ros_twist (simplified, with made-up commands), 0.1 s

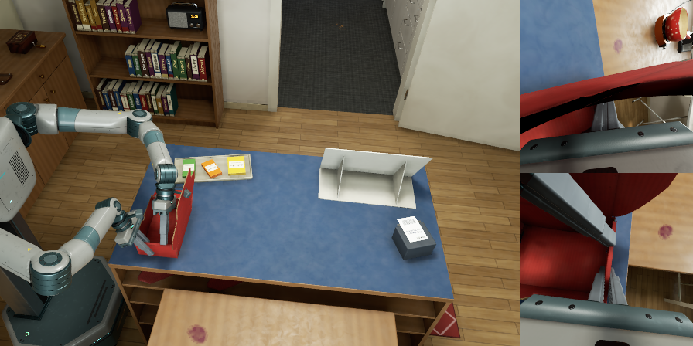R 602 -67 32, 42 0 -91, 0 -100 0, 9. L 660 -59 90, 0 -59 -81, 0 -81 59, 0. Base. Camera 1117 -955 1429, -7 69 -72, 99 11 1

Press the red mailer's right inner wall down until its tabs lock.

right_twist: {linear: {x: 0.000, y: 0.000, z: 0.000}, angular: {x: 0.00, y: 0.00, z: 0.00}}
right_gripper: {position: 0.007}
left_twist: {linear: {x: 0.000, y: 0.000, z: 0.000}, angular: {x: 0.00, y: 0.00, z: 0.00}}
left_gripper: {position: 0.000}
cmd_vel: {linear: {x: 0.000, y: 0.000}, angular: {z: 0.00}}
